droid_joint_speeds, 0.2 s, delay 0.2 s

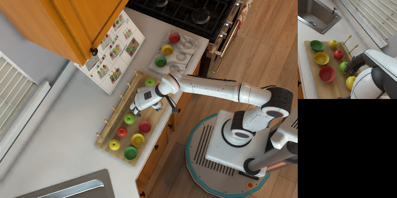R joints -2 -13 118 12 50 -55, 536 99 110, 1 0 -100, 86 50 1, 78, tips 21 17 177, 34 116 178, 9 116 178, -14 57 94, -30 55 84. Torso joints 408. Base. Camera 274 475 1460, 19 -30 -93, -93 -35 -8

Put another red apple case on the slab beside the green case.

[-0.24, 0.05, 0.08, -0.08, -0.24, 0.34, 0.43, 0.000, 0.000, 0.000, 0.000, 0.000, 0.000, 0.000, 0.000, 0.000, 0.000, 0.000, 0.000, 0.000, 0.000, 0.000, 0.000, 0.000, 0.000, 0.00]
